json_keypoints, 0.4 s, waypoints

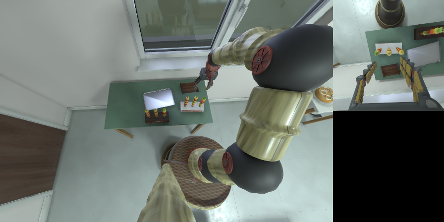R 526 41 358, 1 0 -100, -16 99 0, 76. Base. Camera 32 202 1083, 35 6 -93, 18 -98 0
{"arm": {"points": [524.3, 41.2, 478.0, 533.6, -6.0, 358.2, 517.8, 88.2, 357.9]}, "base": [0.0, 0.0, 0.000]}

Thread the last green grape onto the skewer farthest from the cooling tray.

{"done": true}
